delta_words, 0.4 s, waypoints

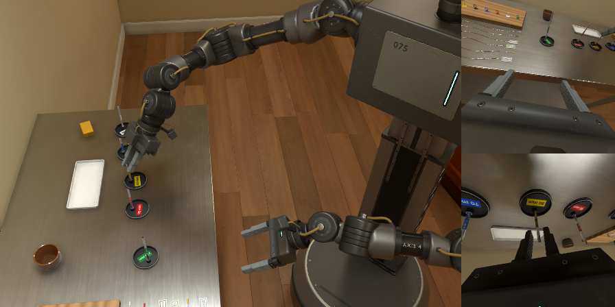R -306 1008 951, -47 80 -37, 61 0 -79, 22. L 34 1003 651, -87 49 1, 1 0 100, 93. Camera 1961, 0 71 70, 100 1 0

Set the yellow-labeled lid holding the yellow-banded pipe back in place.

R right 23 up 27 away 17 open 44 L right 0
